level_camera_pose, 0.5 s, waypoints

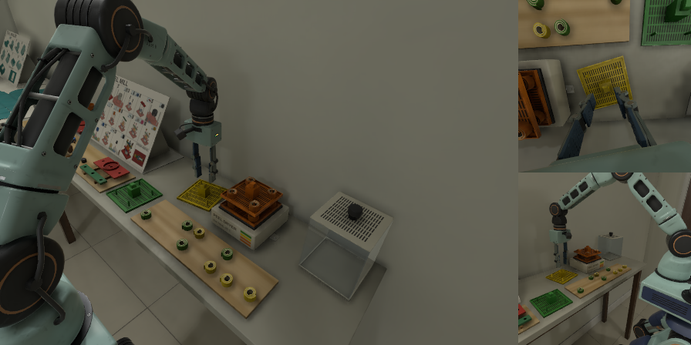R -138 510 767, 1 100 0, -89 1 45, 44. Base. Camera 1401, 4 54 84, 100 -8 0
R465627442501600500411501545044 B500500500

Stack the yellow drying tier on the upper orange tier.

R464641442500600501410500544044
